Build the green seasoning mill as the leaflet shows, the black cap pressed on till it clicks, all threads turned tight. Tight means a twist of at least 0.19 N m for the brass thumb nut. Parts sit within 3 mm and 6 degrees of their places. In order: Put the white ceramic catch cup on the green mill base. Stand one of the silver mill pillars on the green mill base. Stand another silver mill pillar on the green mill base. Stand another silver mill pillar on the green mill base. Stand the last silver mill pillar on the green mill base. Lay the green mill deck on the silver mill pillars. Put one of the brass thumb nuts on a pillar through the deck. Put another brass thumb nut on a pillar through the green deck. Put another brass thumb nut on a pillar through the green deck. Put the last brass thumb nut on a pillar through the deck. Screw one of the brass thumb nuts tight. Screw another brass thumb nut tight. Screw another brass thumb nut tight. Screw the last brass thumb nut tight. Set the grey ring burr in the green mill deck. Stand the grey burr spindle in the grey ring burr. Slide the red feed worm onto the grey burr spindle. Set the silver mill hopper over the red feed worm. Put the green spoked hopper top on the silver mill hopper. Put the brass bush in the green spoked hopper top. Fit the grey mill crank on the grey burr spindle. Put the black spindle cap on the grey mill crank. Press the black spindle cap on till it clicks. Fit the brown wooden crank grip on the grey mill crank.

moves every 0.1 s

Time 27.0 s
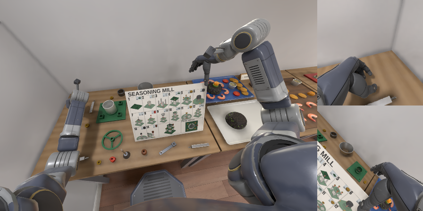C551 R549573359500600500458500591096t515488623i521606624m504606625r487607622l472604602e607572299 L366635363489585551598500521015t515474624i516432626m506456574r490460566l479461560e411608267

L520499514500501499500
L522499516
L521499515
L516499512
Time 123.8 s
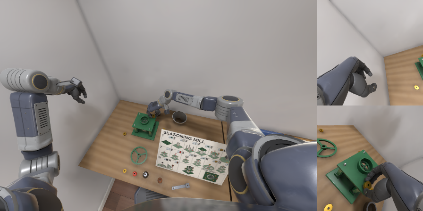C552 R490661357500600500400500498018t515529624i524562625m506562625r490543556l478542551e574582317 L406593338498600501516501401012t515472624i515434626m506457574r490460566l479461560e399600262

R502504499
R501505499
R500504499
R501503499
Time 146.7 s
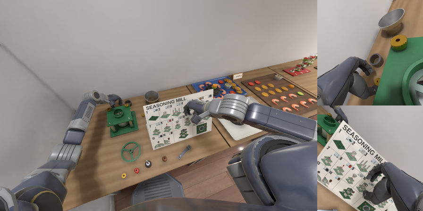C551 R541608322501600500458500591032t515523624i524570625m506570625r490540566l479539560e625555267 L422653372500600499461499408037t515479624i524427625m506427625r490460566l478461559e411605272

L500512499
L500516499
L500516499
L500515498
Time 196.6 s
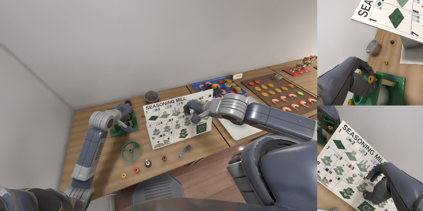C551 R541608323501600500458500591032t515523624i524570625m506570625r490540566l479539560e624555268 L453631336483596522456513411017t515470624i524437625m506437625r490457556l478458551e426623240

L499502496
L500502496
L501502497
L501502497
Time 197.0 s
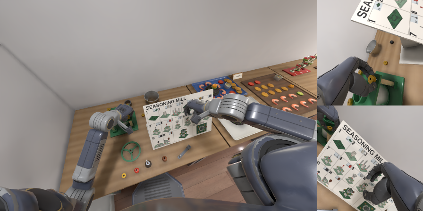C551 R541608323501600500458500591032t515523624i524570625m506570625r490540566l479539560e625555268 L453631335483596522456513411017t515470624i524437625m506437625r490457556l478458551e427624239

L502502498
L502502499
L502502500
L502502501
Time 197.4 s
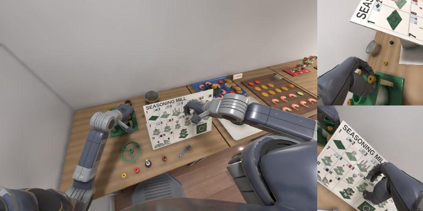C551 R541608323501600500458500591032t515523624i524570625m506570625r490540566l479539560e625555268 L454631335483596522456513411017t515470624i524438625m506437625r490457556l478458551e427624240

L501502502
hold
L499502501
L499502502
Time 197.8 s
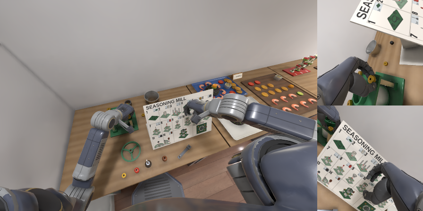C551 R541608323501600500458500591032t515523624i524570625m506570625r490540566l479539560e625555268 L454631336483596522456513411017t515470624i524438625m506437625r490457556l478458551e426623241

L498502502
L497502501
L497502500
L497503499
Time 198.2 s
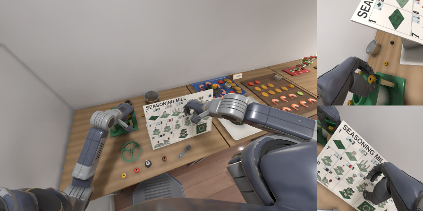C551 R541608323501600500458500591032t515523624i524570625m506570625r490540566l479539560e624555268 L454631337483596522456513411017t515470624i524438624m506437625r490457556l478458551e425623241

L498503498
L499504498
L499504498
hold
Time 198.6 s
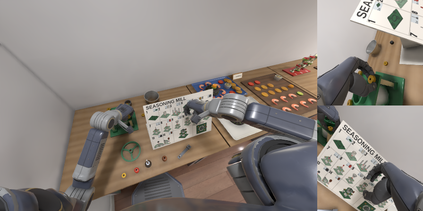C551 R541608323501600500458500591032t515523624i524570625m506570625r490540566l479539560e624555268 L454631336483596522456513411017t515470624i524438624m506437625r490457556l478458551e427624240

L499504499
hold
hold
L499503500
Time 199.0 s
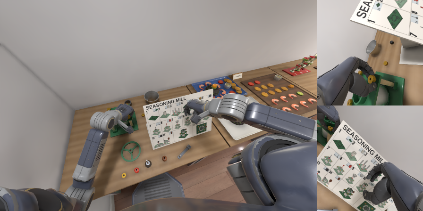C551 R541608323501600500458500591032t515523624i524570625m506570625r490540566l479539560e624555268 L454631336483596522456513411017t515470624i524438624m506437625r490457556l478458551e427624240

L499502500
L500500499
L501499498
L501499498
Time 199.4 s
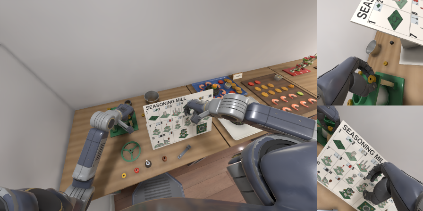C551 R541608323501600500458500591032t515523624i524570625m506570625r490540566l479539560e625555268 L454630336483596522456512411017t515470624i524438625m506437625r490457556l478458551e426624240

L501499498
L501499499501500500500
hold
hold
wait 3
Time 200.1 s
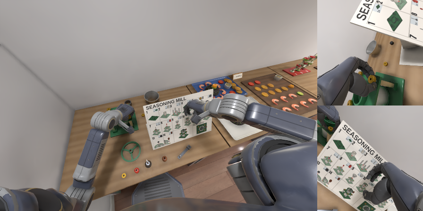C551 R541608323501600500458500591032t515523624i524570625m506570625r490540566l479539560e625555267 L455630336483596522456513411018t515470624i524437625m506437625r490457556l478458551e427624240

L499500498
hold
L499500499
hold
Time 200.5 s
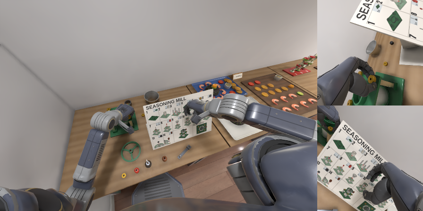C551 R541608323501600500458500591032t515523624i524570625m506570625r490540566l479539560e625555268 L455630335483596523456513411018t515470624i524437625m506437625r490457556l478458551e427624240

hold
L498500499500501500500
L498500498500503500500
L498501498500508500500
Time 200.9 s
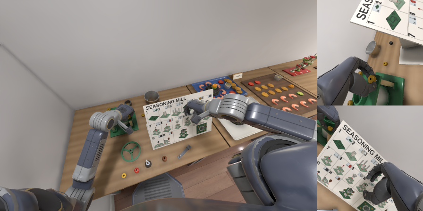C551 R541608323501600500458500591032t515523624i524570625m506570625r490540566l479539560e625555268 L454631335484596523452513413018t515470624i524437625m506437625r490457556l478458551e427624239

L498502498500512500500
L498502499500513500500
L498502499500514500500e486495502
L498501499500512499500
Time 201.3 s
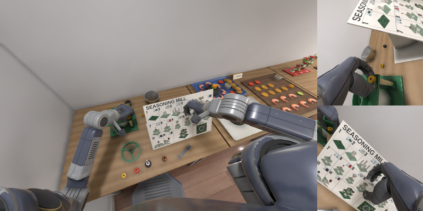C551 R541608323501600500458500591032t515523624i524570625m506570625r490540566l479539560e625555268 L454631335488596525438513423018t516470624i524437625m506437625r490457556l478458551e423622239

L498501499500508499500
L499500499500504500500
hold
hold
Lt500487496i499505499
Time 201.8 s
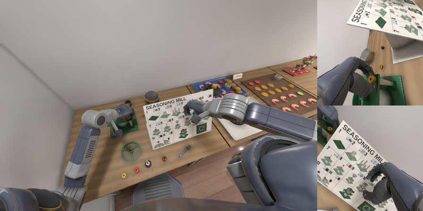C551 R541608323501600500458500591032t515523624i524570625m506570625r490540566l479539560e625555268 L454632335490596526432513428018t516470624i524437625m506437625r490457556l478458551e421622240

Lt500490497i499504499m500505498
Lt500497499i500501499m500502499
L500501499500501500500t500501500i500499500m500499500
Lt500502500i500498500m500498500
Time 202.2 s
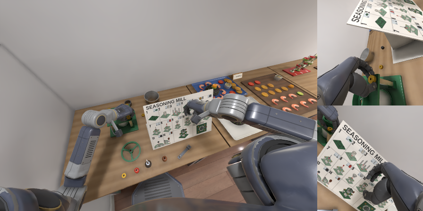C551 R541608323501600500458500591032t515523624i524570625m506570625r490540566l479539560e625555268 L454632335490596526432513428019t515470624i524436625m506436625r490457556l478458551e420622240

L499500499500500500500t500504500i500497500m500497500
L499498499t500505500i500496500m500496500
L500496500t500509500i500493500m500493500r500500503l501502503
L502491503r500501503l500501503
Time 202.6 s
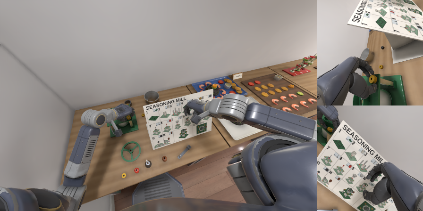C551 R541608323501600500458500591032t515523624i524570625m506570625r490540566l479539560e625555268 L454631335490596526432512428029t515476624i524432625m506431625r490458556l478458552e420621241

L504487507499501499500t500504500r500502507l501502505
L509488515497502499500r500501504l500501503
L514491523495503498500m500499500
L519496529494504498500r500500502l500500502
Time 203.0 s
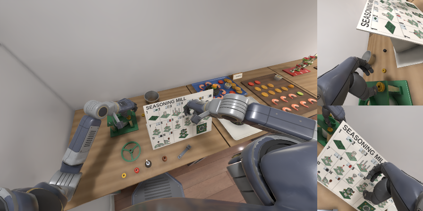C551 R541608323501600500458500591032t515523624i524570625m506570625r490540566l479539560e625555268 L458627342492597522430510430037t515480624i524428625m506427625r490459562l478460556e413615253

L520503531494504498500
L518514528494504498500r500500502
L515524522493505498500r500500502l500500502
L511533517493505498500r500500502
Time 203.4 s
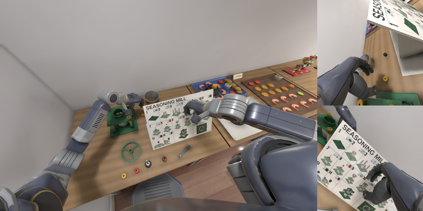C552 R541608322501600500458500591032t515523624i524570625m506570625r490540566l479539560e625555267 L465631353496599513426505433037t515480624i524428625m506427625r490459564l478460558e413608269

L508539513494504498500l501500501
L506538511495504498500e508497511
L505533509495504498500
L503524506497503499500
